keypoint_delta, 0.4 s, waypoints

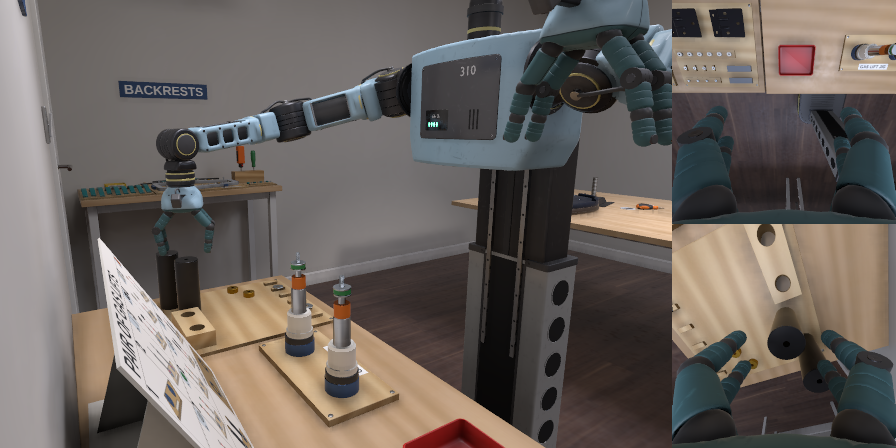R -331 253 949, 1 100 -1, -98 1 -20, 76, tips 19 -46 131, 19 46 131, -19 46 131, -19 -46 131. L 241 3 448, 0 100 0, -51 0 86, 112, tips 19 66 131, 19 -66 131, -19 -66 131, -19 66 131. Base. Camera 416, 0 21 98, 100 0 0

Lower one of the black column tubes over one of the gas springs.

R498502501502501503493500501t500500500i500500500m500500500r500500500 L500500500501500500501500500 B500500500
